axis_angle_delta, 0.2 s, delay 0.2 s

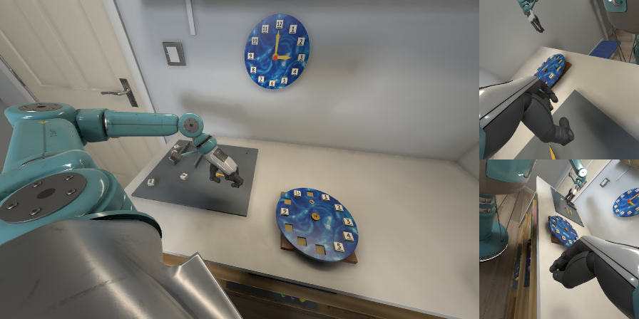R 502 -261 143, 0 0 -100, 0 100 0, 0, tips 11 43 121, 22 48 125, 3 51 126. L 360 348 85, 0 -1 -100, -44 90 -1, 24, tips 17 -20 107, 17 -73 108, 6 -44 74. Base. Head 47 41. Camera 154 62 502, 52 55 -66, 73 -68 0

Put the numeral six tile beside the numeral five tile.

right position: 0.0 0.0 0.0; rotation: -1.00 0.08 0.06 0.1; thumb: -0.1 0.0 0.0; index: 0.0 -0.1 0.0; middle: 0.0 -0.1 0.0
left position: -3.9 12.5 -0.3; rotation: 0.10 0.08 -0.99 2.8; gripper: 2.3; thumb: 0.0 0.0 0.0; index: 0.0 0.0 0.0; middle: 0.0 0.1 -0.1
base: 0.0 0.0 0.0
